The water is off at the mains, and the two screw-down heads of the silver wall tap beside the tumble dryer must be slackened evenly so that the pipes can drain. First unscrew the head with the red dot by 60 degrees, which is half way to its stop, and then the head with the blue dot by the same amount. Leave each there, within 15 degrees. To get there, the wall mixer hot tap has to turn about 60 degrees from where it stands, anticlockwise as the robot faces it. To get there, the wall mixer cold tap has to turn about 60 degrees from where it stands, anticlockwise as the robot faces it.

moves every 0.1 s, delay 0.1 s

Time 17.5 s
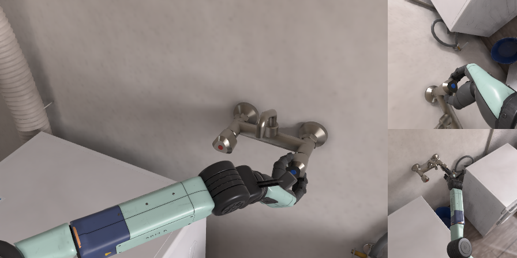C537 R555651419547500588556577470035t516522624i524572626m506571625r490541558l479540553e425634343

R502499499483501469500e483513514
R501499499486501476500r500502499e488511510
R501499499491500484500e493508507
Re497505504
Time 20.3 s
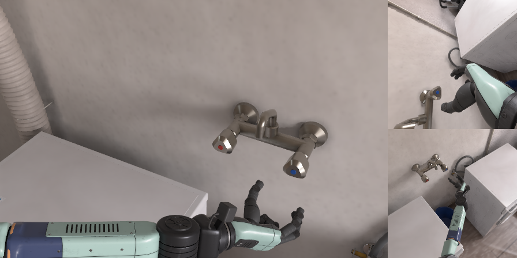C537 R542650395547500588579545458077t515501624i524593626m507592625r490540566l479539559e401625347

hold
hold
hold
hold
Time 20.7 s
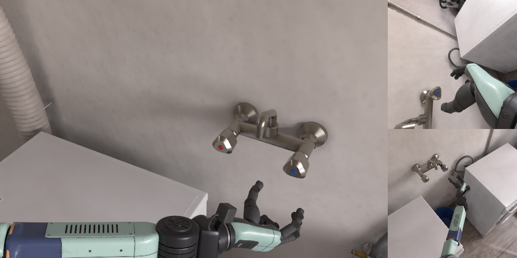C537 R542650395547500588579545458077t515501624i524593626m507592625r490540566l479539559e401625347

hold
hold
hold
hold
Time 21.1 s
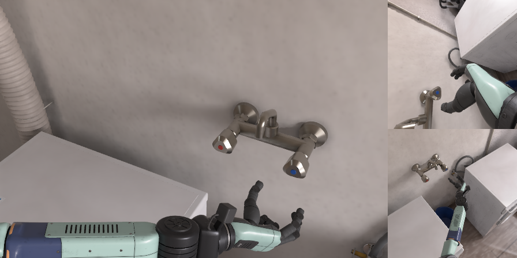C537 R542650395547500588579545458077t515501624i524593626m507592625r490540566l479539559e401625347

hold
hold
hold
hold
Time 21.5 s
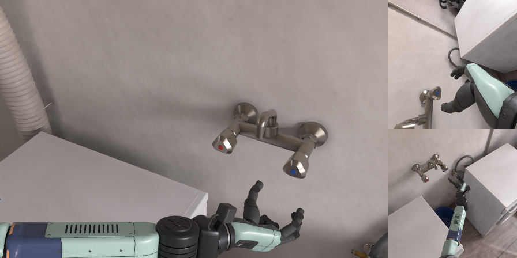C537 R542650395547500588579545458077t515501624i524593626m507592625r490540566l479539559e401625347

hold
hold
hold
hold
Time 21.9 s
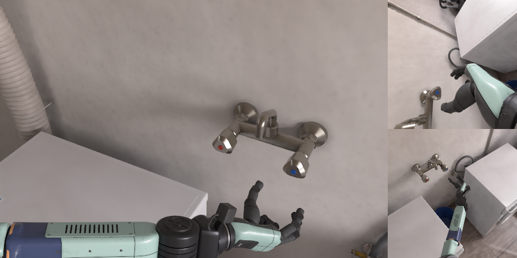C537 R542650395547500588579545458077t515501624i524593626m507592625r490540566l479539559e401625347

done
